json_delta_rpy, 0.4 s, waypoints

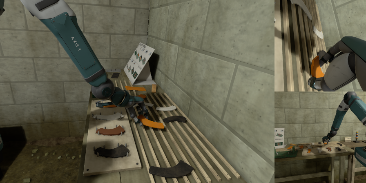R 243 -555 53, -19 -43 -88, 68 -70 20, 16, tips 15 26 124, 15 70 125, 6 44 64. Base. Camera -333 -396 425, 90 -20 -38, -19 -98 5

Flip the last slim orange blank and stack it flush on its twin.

{"arm": {"position": {"x": 22.0, "y": 7.0, "z": 22.0}, "rotation": {"roll": 4.5, "pitch": -25.0, "yaw": -16.2}, "grip": 0.01, "thumb": {"thumb_x": 1.5, "thumb_y": 11.9, "thumb_z": -2.7}, "index": {"index_x": 1.4, "index_y": -11.8, "index_z": -2.8}, "middle": {"middle_x": 0.0, "middle_y": 0.5, "middle_z": -0.4}}}
